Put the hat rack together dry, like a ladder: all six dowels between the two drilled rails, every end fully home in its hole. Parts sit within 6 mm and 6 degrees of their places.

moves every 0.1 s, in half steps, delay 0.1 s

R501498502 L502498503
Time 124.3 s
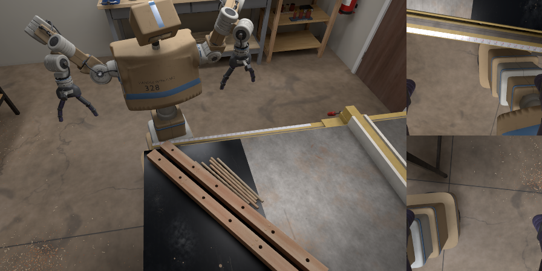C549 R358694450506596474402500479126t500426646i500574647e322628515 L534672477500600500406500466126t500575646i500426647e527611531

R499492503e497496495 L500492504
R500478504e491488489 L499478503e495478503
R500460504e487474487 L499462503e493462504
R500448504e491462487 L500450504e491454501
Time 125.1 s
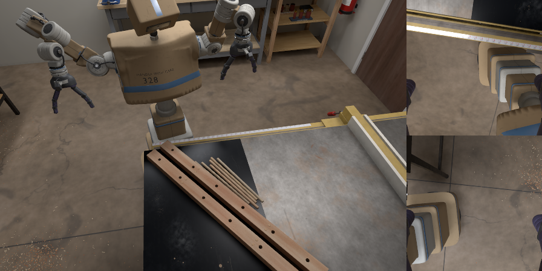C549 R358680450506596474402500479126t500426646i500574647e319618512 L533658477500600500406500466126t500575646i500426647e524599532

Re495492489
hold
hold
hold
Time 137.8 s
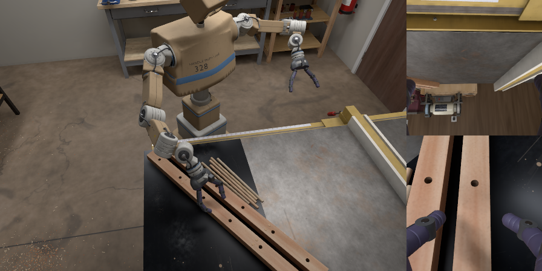C549 R507726363548574454431500428062t500460646i500539647e442686439 L623705510518565426597500524126t500575646i500426647e618676612

hold
R498496504
hold
hold
R497504502
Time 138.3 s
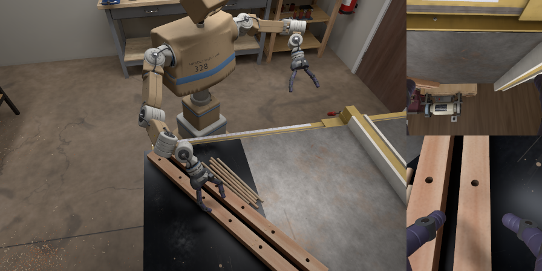C549 R507726363548574454431500428062t500460646i500539647e441686439 L623705510518565426597500524126t500575646i500426647e618676612

R496514500
R494528499
R494538499
R494544502
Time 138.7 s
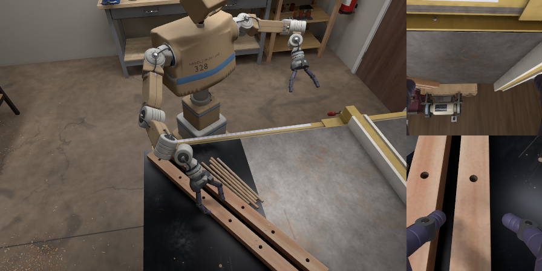C549 R507730362549574454431500428062t500460646i500539647e441687439 L623705510518565426597500524126t500575646i500426647e618676612

R495542503500498500500t500505500i500495500
R498530504
R499520503500500500500t500505500i500495500
R499510503t500499500i500495500
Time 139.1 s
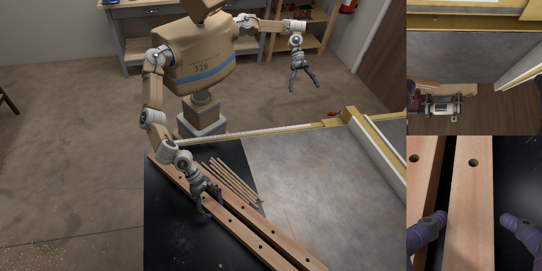C549 R506738362549574454432500427055t500464646i500535647e441691440 L623705510518565426597500524126t500575646i500426647e618676612

Rt500499500i500495500
R498498504i500494500
Ri500494500
Ri500494500
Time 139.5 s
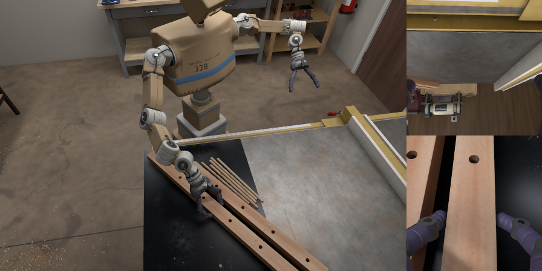C549 R506740363549574454431500427050t500463646i500530647e441691441 L623705510518565426597500524126t500575646i500426647e618676612

Ri500499500
R500498504t500509498i500487496
Rt500523494i500468487
Rt500534488i500454475
Rt500534487i500453473
Rt500534487i500452473
hold
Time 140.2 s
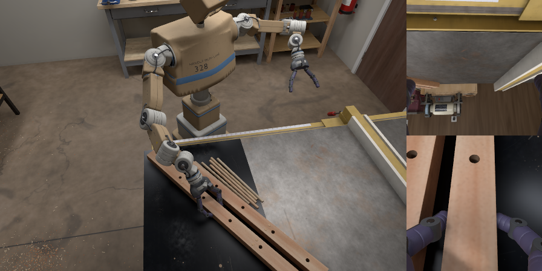C549 R506740363549574454431500427043t500467645i500527646e441691441 L623705510518565426597500524126t500575646i500426647e618676612

R498494504
R498490504
R498482504
R498466504
R499450503
R503442508
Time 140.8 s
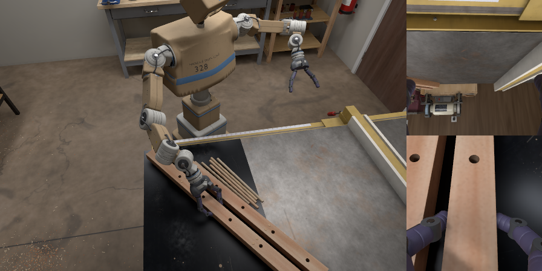C549 R506737363548575454431500427043t500467645i500527646e441691441 L623705510518565426597500524126t500575646i500426647e618676612

R508434516499496498500
R520438528500492500500
R530452540500486500500
R545466555500482500500
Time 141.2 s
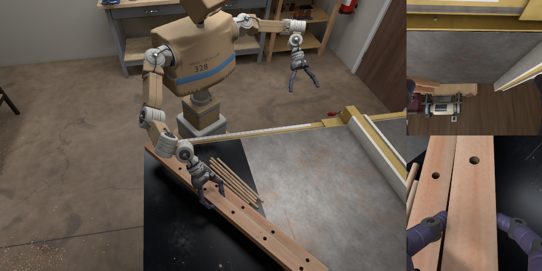C549 R509726366550575456434500425043t500467645i500527646e441687439 L623705510518565426597500524126t500575646i500426647e618676612

R554478565499478498500
R564488573499474498500
R566492577502472499500
R567494578502470499500
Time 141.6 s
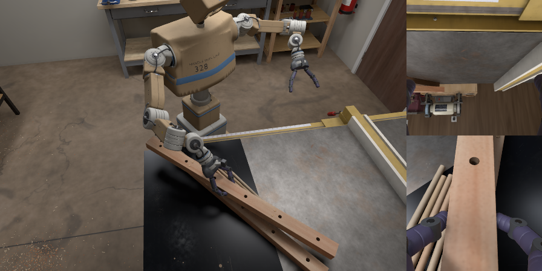C549 R521724379557574464447500415043t500467645i500527646e445689440 L623705510518565426597500524126t500575646i500426647e618676612

R565494575500472500500
R565496575500472500500
R566494577501472497500
R564496578501474497500
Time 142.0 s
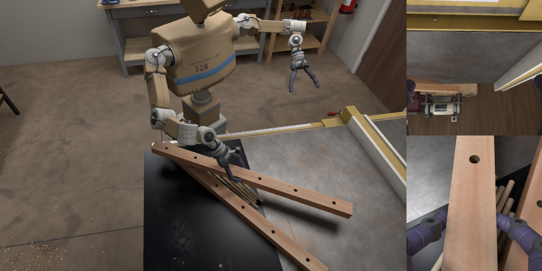C549 R536724395562575477466500406043t500467645i500527646e452690442 L623705510518565426597500524126t500575646i500426647e618676612

R561496577500478500500
R563494576500480500500
R563492576500482500500
R561494580500484500500
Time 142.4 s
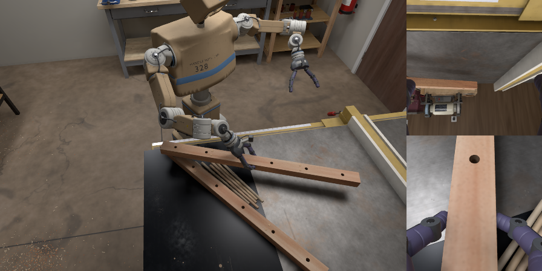C549 R548724409565575486479500402043t500467645i500527646e461692445 L623705510518565426597500524126t500575646i500426647e618676612

R559492581502486499500
R558490579502488499500
R558490579501492497500e543498522
R554492577499494498500e540500525
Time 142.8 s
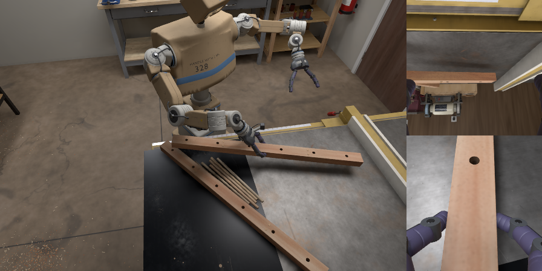C549 R562724426566575493490500401043t500467645i500527646e470692449 L623705510518565426597500524126t500575646i500426647e618676612

R546498572500494500500e538500526
R539506561e532504524
R530518547502496499500e521512522
R519530533e509518518
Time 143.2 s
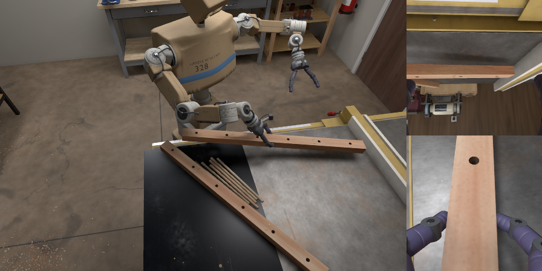C549 R574726442566575496494500400043t500467645i500527646e478693455 L623705510518565426597500524126t500575646i500426647e618676612

R507536519e499522513
R499540510e494522509
R497536502e493518507
R494526499499500498500e493512504
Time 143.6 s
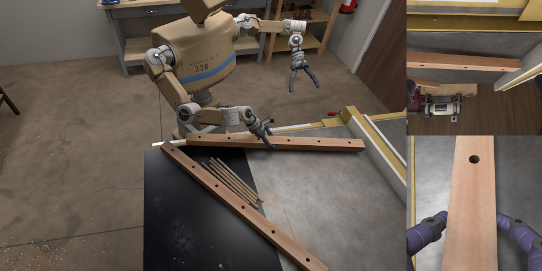C549 R577734446566575497495500400043t500467645i500527646e479698458 L623705510518565426597500524126t500575646i500426647e618676612

R494518502
R496506500
R497500502
hold
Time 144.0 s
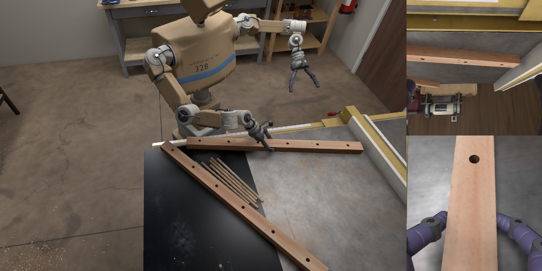C549 R577740445567574497495500400043t500467645i500527646e477701459 L623705510518565426597500524126t500575646i500426647e618676612

hold
hold
R494494502
hold
R493496500
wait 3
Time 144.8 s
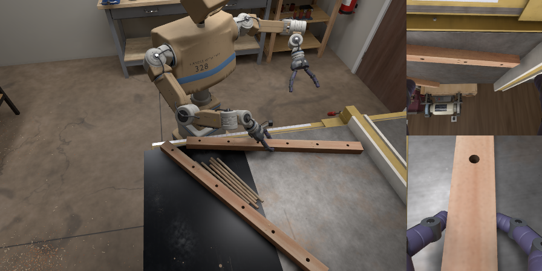C549 R577740445567574497495500400043t500467645i500527646e477701459 L623705510518565426597500524126t500575646i500426647e618676612

R497494499t500520495i500470489
R497490499t500502500i500497500
Rt500498500i500502500
R497490502t500496500i500504500
R497488502t500492500i500512500
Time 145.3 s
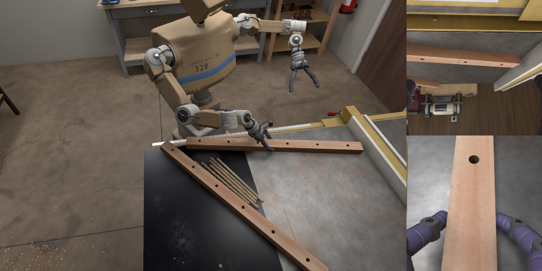C549 R577740445567574496495500400046t500466646i500528647e477701459 L623705510518565426597500524126t500575646i500426647e618676612

R497484502t500490500i500514499
R497470502t500496500i500510499
R496456500t500501501i500504500
R497448499t500503500
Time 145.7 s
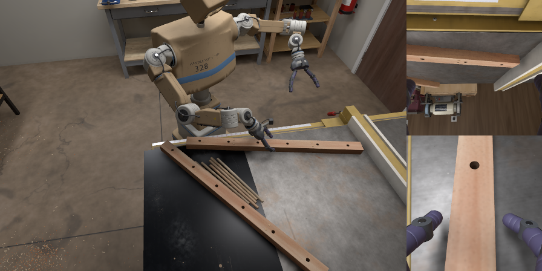C549 R577736445567574497495500400068t500456646i500541646e478699458 L623705510518565426597500524126t500575646i500426647e618676612

R496448500i500499500
R496456500i500499500
R496472500
hold
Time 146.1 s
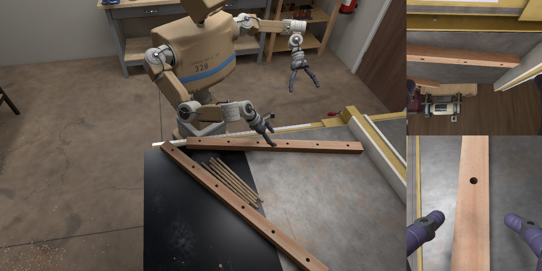C549 R576726445567574496495500400065t500459646i500541646e480694457 L623705510518565426597500524126t500575646i500426647e618676612

R498494501
hold
R497496502
R496496500t500501500i500498500
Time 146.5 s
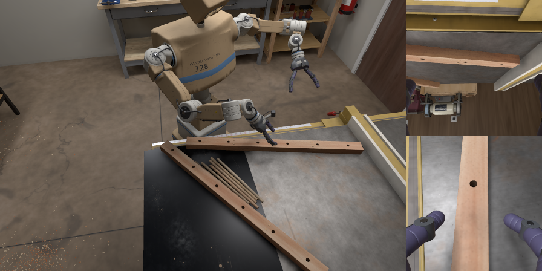C549 R577725445567574497495500400065t500459646i500541646e481693457 L623705510518565426597500524126t500575646i500426647e618676612

R492496495496504498500i500499500
R485496488491510497500
R476496477482518495500
R467494467475528495500
R459494455471536492500
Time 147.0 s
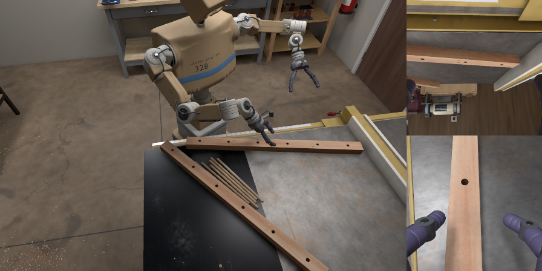C549 R574724442568572487488493401063t500460646i500540647e478697457 L623705510518565426597500524126t500575646i500426647e618676612

R452496443471544492500e456550509
R444498431480548494500e461546513
R440498422490550499500e473526506
R436500411500550504500e492512505
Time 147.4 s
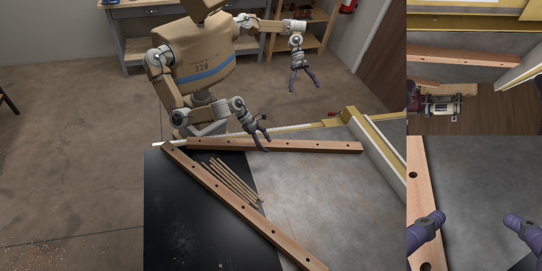C549 R565724430562564455459477412063t500460646i500540647e469707458 L623705510518564426597500524126t500575646i500426647e618676612

R433500407513544509500e512500507
R428500403524536511500
R427498404530526514500
R422498405532518513500
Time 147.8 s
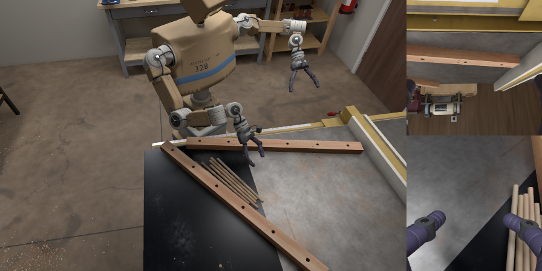C549 R551725410542571444435481427063t500460646i500540647e470708460 L623705510518565426597500524126t500575646i500426647e618676612

R421498410531510511500
R419496411529506508500
R420492416526502507500e483420440
R427490428521498503500e472420442
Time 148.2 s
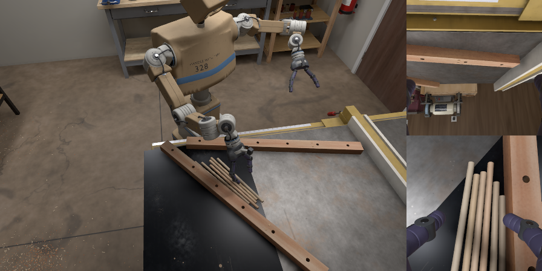C549 R535725390531586459430492429063t500460646i500540647e474698455 L623705510518564426597500524126t500575646i500426647e618676612

R438492440515498502500e470426453
R454494458510498501500
R469494474506498501500
R484496489503500501500
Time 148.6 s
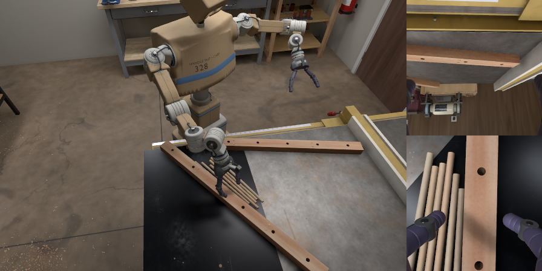C549 R522725377530591471431499428063t500460646i500540647e468684445 L623705510518564426597500524126t500575646i500426647e618676612

hold
hold
hold
hold
hold
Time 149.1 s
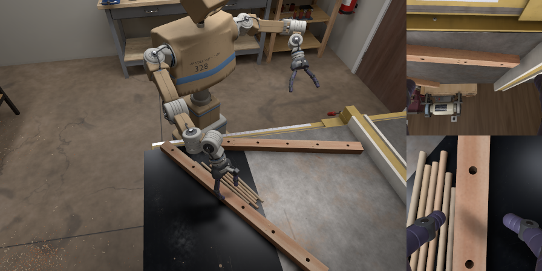C549 R521725375529591472431500428063t500460646i500540647e467681443 L623705510518565426597500524126t500575646i500426647e618676612

R499496506
hold
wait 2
R496506505
R496516505
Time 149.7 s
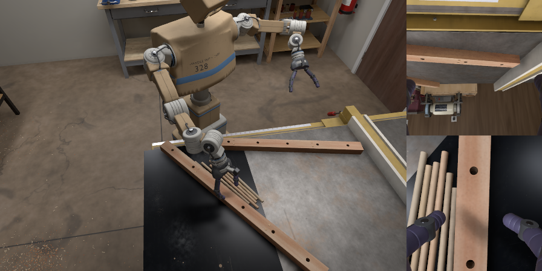C549 R521724375529591472431500428063t500460646i500540647e467681444 L623705510518565426597500524126t500575646i500426647e618676612

R497532507
R497542507
R496548505
R497542502t500505500i500495500
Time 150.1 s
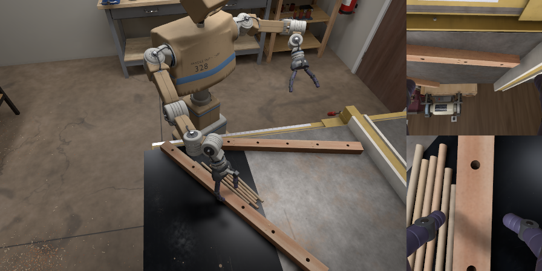C549 R521730376529591472431500428063t500460646i500540647e467685444 L623705510518565426597500524126t500575646i500426647e618676612

R498534504
R498522504t500505500i500495500
R496512505t500505500i500495500
R495504503i500495500
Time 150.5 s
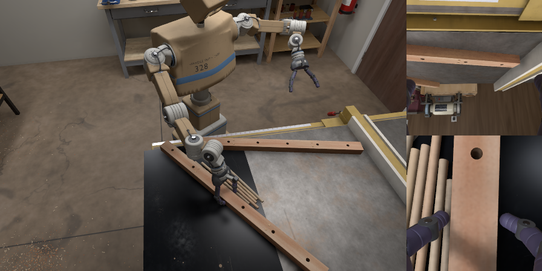C549 R521739376529591472431500428054t500465646i500536647e466688445 L623705510518565426597500524126t500575646i500426647e618676612

Rt500504500i500495500
Rt500499500i500495500
Rt500501500i500499500
Rt500514497i500481495
R498496504t500527491i500464485
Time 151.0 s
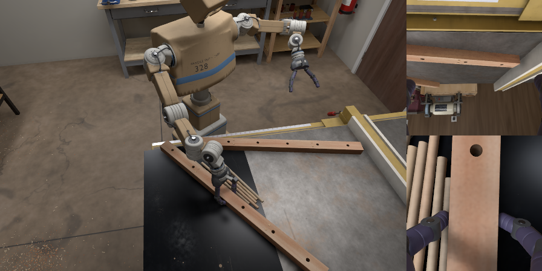C549 R521740376529591472431500428046t500468646i500530647e466689445 L623705510518565426597500524126t500575646i500426647e618676612

Rt500536485i500453475
Rt500534486i500453476
Rt500535485i500452475
Rt500534486
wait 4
R495494503
hold
hold
R497486502
R497478502
R498464504
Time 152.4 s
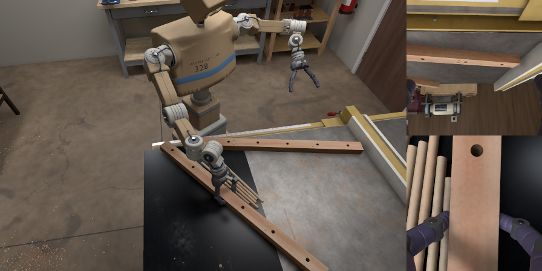C549 R521740376529592472431500428043t500470645i500529646e466689445 L623705510518565426597500524126t500575646i500426647e618676612

R498450504
R496438505
R497422507
R497420507
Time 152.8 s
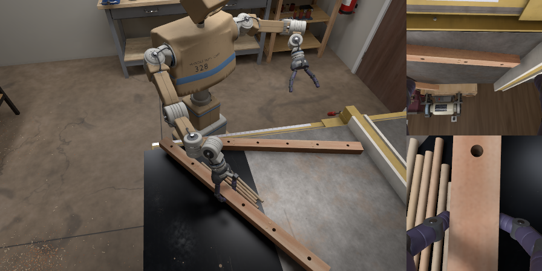C549 R521734376529592472431500428043t500470645i500529646e466686445 L623705510518565426597500524126t500575646i500426647e618676612

R499422506
R499434506e506456491
R496444505e502460492
R495460503
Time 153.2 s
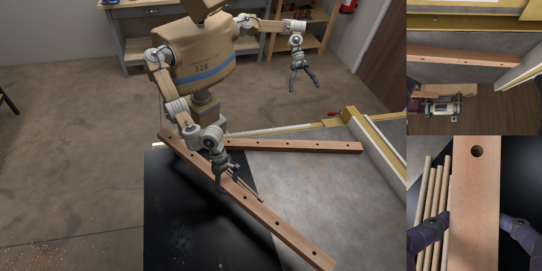C549 R521718376529591472431500428043t500470645i500529646e469679444 L623705510518565426597500524126t500575646i500426647e618676612

R496470505
hold
hold
hold
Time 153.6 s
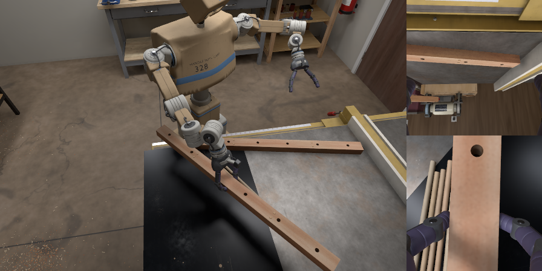C549 R521713376529591472431500428043t500470645i500529646e469676443 L623705510518565426597500524126t500575646i500426647e618676612

hold
hold
hold
R497494507
hold
